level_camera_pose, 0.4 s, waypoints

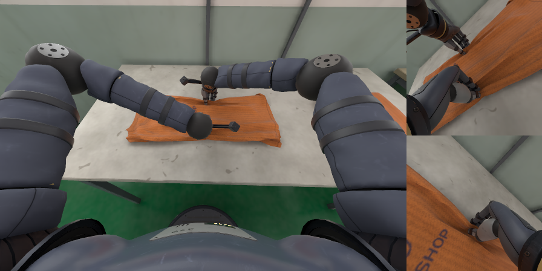R 13 475 551, 0 100 -1, 3 1 100, 2, tips 14 35 125, 22 51 126, 4 52 126, -13 48 122, -28 49 109. L 8 475 343, 1 100 4, -3 4 -100, 0, tips 14 -37 126, 21 -49 125, 4 -52 125, -13 -47 122, -28 -49 110. Base. Head 0 55. Camera 494, 0 82 57, 100 0 0
R503619388500600499503501600002t500500500i500500500m500500500r500500500l500500500 L502619336501600504497504400000t500500500i500500500m500500500r500500500l500500500 B500500500 E500500

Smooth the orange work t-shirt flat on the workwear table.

R504616388500600499503501600000t502522492i498487496m501494497r500499499 L502616335500600504498504400000t502475491i499510496m501505498l500499500 E499500
